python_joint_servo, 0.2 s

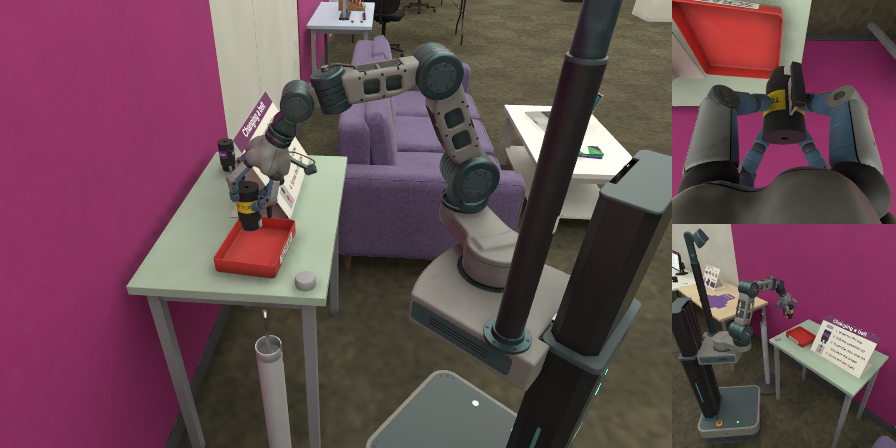R joints 31 -83 17 91 7 44 -39, 549 299 256, 36 32 -88, 3 94 35, 51, tips 0 -35 155, 35 0 156, 0 36 156, -35 0 156. Torso joints 586. Base. Camera -269 854 833, 57 -59 -56, -72 -69 0
arm.servo_j([0.545, -1.443, 0.297, 1.581, 0.120, 0.766, -0.678])
arm.gripper.move(0.051)
arm.move_thumb(0.000, -0.035, 0.155)
arm.move_index(0.035, 0.000, 0.156)
arm.move_middle(0.000, 0.036, 0.156)
arm.move_ring(-0.035, 0.000, 0.156)
torso.move(0.586)
base.move(0.000, 0.000, 0.000)

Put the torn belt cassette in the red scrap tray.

arm.servo_j([0.561, -1.336, 0.352, 1.533, 0.072, 0.757, -0.706])
arm.gripper.move(0.037)
arm.move_thumb(0.000, -0.012, 0.145)
arm.move_index(-0.006, 0.002, 0.132)
arm.move_middle(0.000, -0.007, 0.132)
arm.move_ring(0.007, 0.002, 0.132)
